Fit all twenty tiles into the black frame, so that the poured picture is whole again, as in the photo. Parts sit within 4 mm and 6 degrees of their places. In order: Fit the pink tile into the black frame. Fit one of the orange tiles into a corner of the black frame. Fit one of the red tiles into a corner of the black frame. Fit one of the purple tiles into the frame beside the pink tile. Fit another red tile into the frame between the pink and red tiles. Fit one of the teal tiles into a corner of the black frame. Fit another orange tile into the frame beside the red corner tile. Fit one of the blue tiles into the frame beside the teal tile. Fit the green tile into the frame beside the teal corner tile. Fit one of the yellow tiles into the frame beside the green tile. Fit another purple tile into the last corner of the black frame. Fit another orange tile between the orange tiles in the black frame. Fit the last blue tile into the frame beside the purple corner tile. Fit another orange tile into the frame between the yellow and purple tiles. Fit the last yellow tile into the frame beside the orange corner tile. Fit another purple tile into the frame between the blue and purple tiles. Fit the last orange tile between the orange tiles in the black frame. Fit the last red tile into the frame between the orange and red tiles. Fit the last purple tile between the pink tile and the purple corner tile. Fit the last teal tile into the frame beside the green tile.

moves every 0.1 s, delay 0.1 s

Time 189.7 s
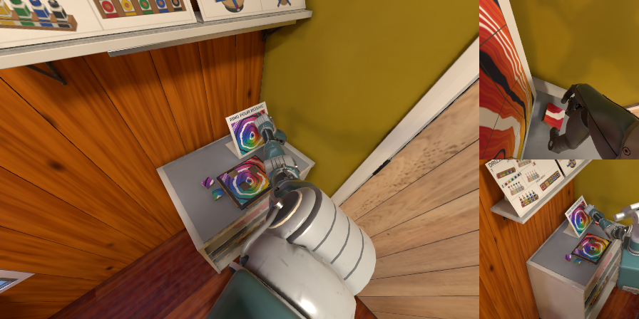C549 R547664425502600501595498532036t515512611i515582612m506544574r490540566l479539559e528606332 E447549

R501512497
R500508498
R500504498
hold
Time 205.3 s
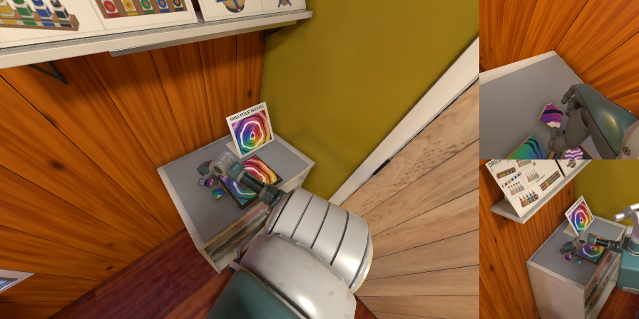C549 R456663361498600501424498564034t515513610i515581611m506543574r490540566l479539560e543627300 E447549

hold
R500500499
hold
hold
R500506499500499500500
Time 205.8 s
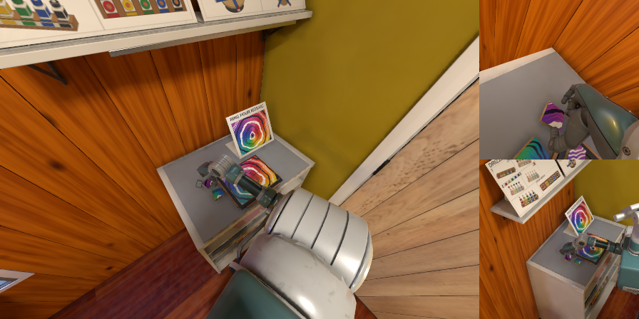C549 R455663361499600502425498566034t515513610i515581611m506543574r490540566l479539560e542627299 E447549

R500512499
R500513499
R500509499
hold
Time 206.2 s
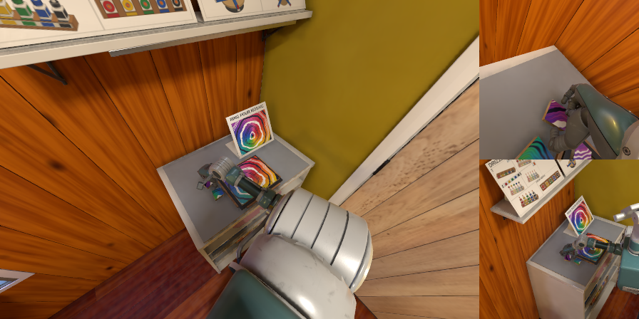C549 R455668362499600502424498565034t515513610i515581611m506543574r490540566l479539560e542627299 E447549

hold
R500499498
hold
Rt501503497i501498496
Rt501505496i501495496
hold
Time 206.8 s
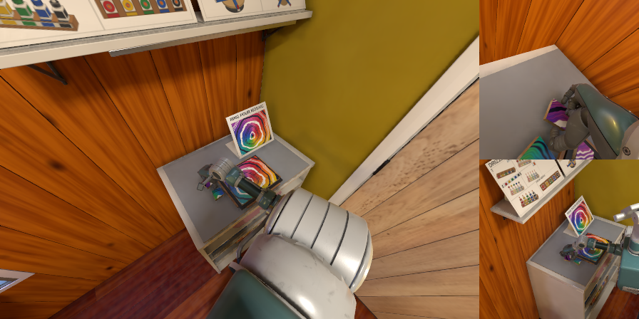C549 R455668361499600502424498565032t516514609i516579609m506543574r490540566l479539560e542628298 E447549

Rt501504498i501496499
Rt501505500i501495500
hold
Rt499500500i500499500
Rt500502499i500497499m500500499r500500499l500500499
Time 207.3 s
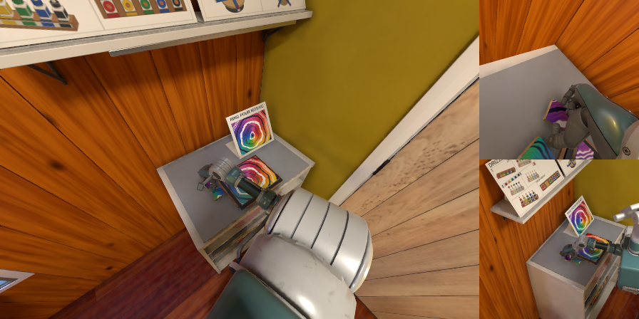C549 R455668362499600502424498565025t516519607i517575608m506543574r490540566l479539560e542628298 E447549

R500499499t500503499m500500497r500500497l500500497
R501494499t500504499i500496499l501500497
R502487499m500500497r500500497
R504480499500502501500t500505499i501495499m500500497r500500497l501501498
R507475501499504501500m500500497l500500498
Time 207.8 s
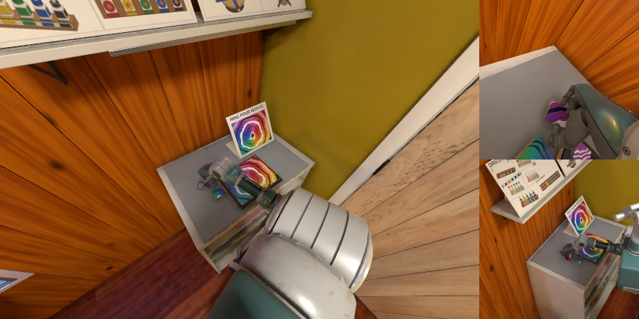C549 R456665362499600502424498565025t516519606i516574608m506543570r490540563l479539557e543627299 E447549

R519474507498505501500m500500497r500500497l500500498
R533477514498506502500m500500497r500500497l500500498
R547487519498507502500
R552496521498507502500m500500497r500501497l500501498
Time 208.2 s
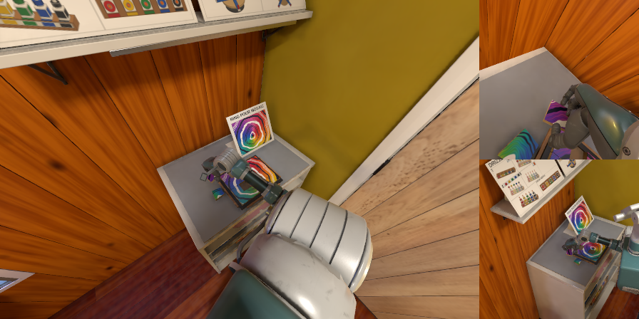C549 R466655366496600499430498571025t516519607i517574608m506543567r490540559l479540554e551623300 E447549

R548505519498507502500
R539511515498506502500
R524515509498505502500m500501498r500501499l500501499
R512514505499504501500
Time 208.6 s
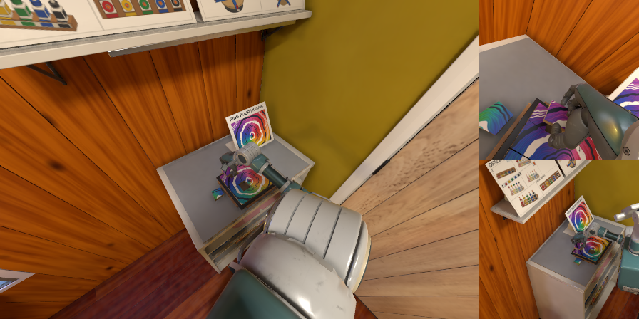C549 R483658373493600497437498577025t516519607i517574608m506543564r490541557l478541552e559620296 E447549

R504509501
Rt501505499m500501500r499501499
hold
hold
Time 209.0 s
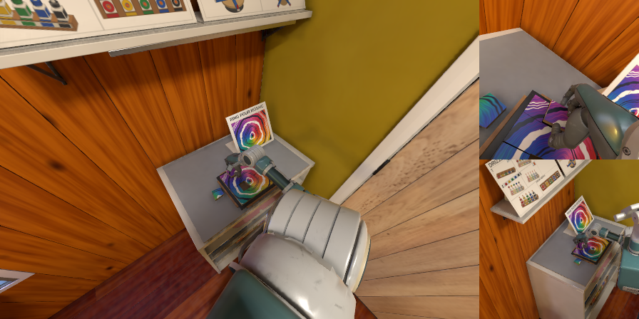C549 R485661374492600496439498579025t516519607i517574608m506545563r490542556l478542551e559621295 E447549

R500499499499500502500
R500498499496500505500
R501498499494500508500
R501499500494500509500
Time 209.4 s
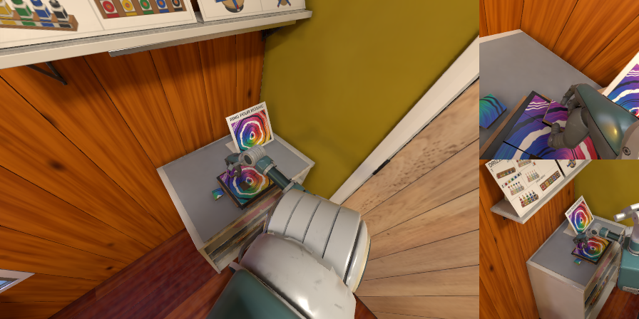C549 R485661374488599493439498579026t517519607i517574608m506545563r490542556l478542551e559621296 E447549

R500499499494500509500
R500499499493500509500
R500499499494499507500
R501500499
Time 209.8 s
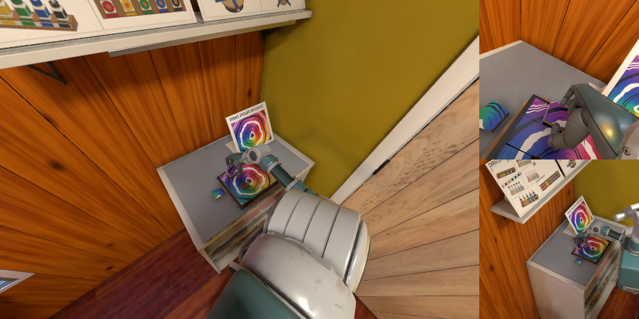C549 R485661374475595483439498579026t517519607i517574608m506545563r490542556l478542551e559620296 E447549

R500501499e497502499
R500504498
R500504498
R502502499
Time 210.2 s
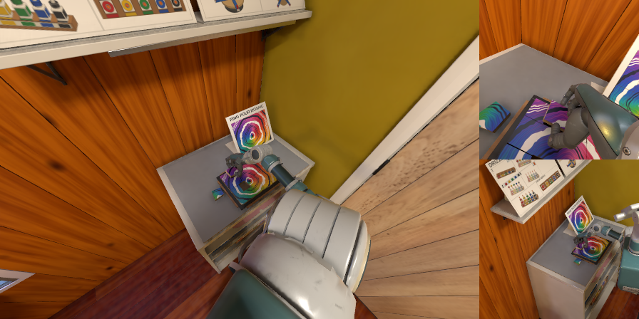C549 R485662374474595482439498579026t517519607i517574608m506545563r490542556l478542551e559621295 E447549

R503500499
R504499499
hold
R501499498
